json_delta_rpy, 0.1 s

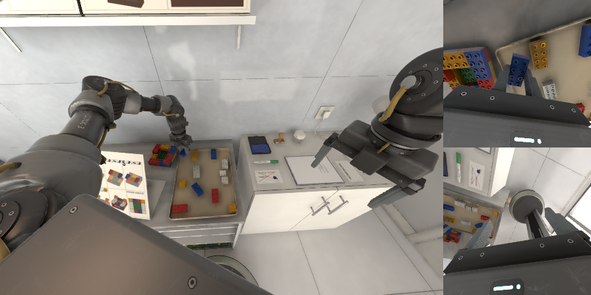R 381 -145 404, 0 0 -100, -51 -86 0, 110. L 555 445 62, 0 0 -100, -6 -100 0, 30. Base. Camera 124 32 685, 63 27 -73, 39 -92 0

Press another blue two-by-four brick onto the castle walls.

{"left": {"position": {"x": -4.6, "y": 7.5, "z": 5.9}, "rotation": {"roll": -0.1, "pitch": 0.1, "yaw": 0.8}, "grip": 0.18}}
